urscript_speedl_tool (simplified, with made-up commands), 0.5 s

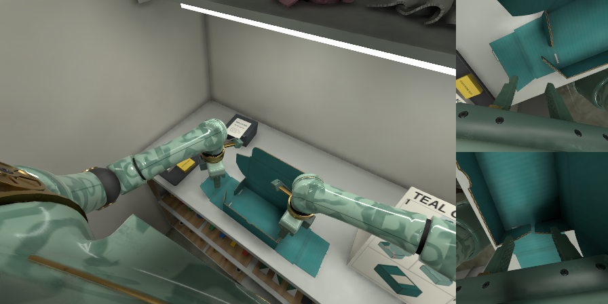R 188 629 234, -1 100 1, 63 0 77, 63. L -43 587 382, 0 100 0, 26 0 -97, 47. Base. Camera 1550, 0 76 65, 100 0 0

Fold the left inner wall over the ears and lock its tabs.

right: speedl(in_tool([0.000, 0.000, 0.000, 0.00, 0.00, 0.00]), a=5)
right: rq_move(106)
left: speedl(in_tool([-0.025, 0.037, 0.068, 0.00, 0.00, 1.25]), a=5)
left: rq_move(145)
set_base([0.000, 0.000, 0.000])
